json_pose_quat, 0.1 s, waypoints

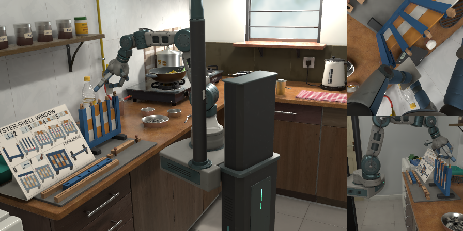R 631 95 1114, 47 17 -87, 81 29 50, 0, tips 0 5 148, 126 0 135, 0 19 158, -127 0 135. Base. Camera -1015 1099 1548, 73 -62 -30, -66 -75 -4
{"arm": {"position": [0.631, 0.095, 1.114], "rotation": [0.148, 0.556, 0.790, 0.213], "gripper": 0.000, "thumb": [0.000, 0.005, 0.148], "index": [0.126, 0.000, 0.135], "middle": [0.000, 0.019, 0.158], "ring": [-0.127, 0.000, 0.135]}, "base": [0.000, 0.000, 0.000]}

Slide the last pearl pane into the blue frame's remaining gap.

{"arm": {"position": [0.630, 0.094, 1.085], "rotation": [0.147, 0.556, 0.790, 0.212], "thumb": [0.000, 0.006, 0.147], "index": [0.126, 0.000, 0.136], "middle": [0.000, 0.011, 0.154]}}
